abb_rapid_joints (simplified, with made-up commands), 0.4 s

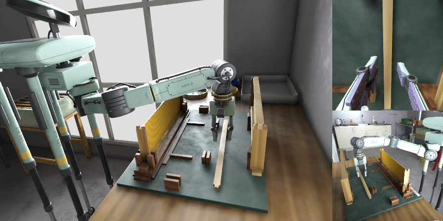R joints 39 105 -87 65 103 -99 -62, 848 -52 72, 0 0 -100, 100 1 0, 38. Torso joints 604. Base. Camera 913 -787 514, -32 85 -41, 94 31 -10
MoveAbsJ [38.7,104.8,-87.1,65.4,102.6,-98.5,-62.5], v10, fine, tool0;
g_MoveTo 38.0;
Set_torso [604.1];
Set_base [0.0,0.0,0.0];

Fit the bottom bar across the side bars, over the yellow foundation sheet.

MoveAbsJ [39.5,102.3,-87.8,67.7,100.8,-96.6,-61.4], v80, fine, tool0;
Set_base [0.0,-0.1,0.0];
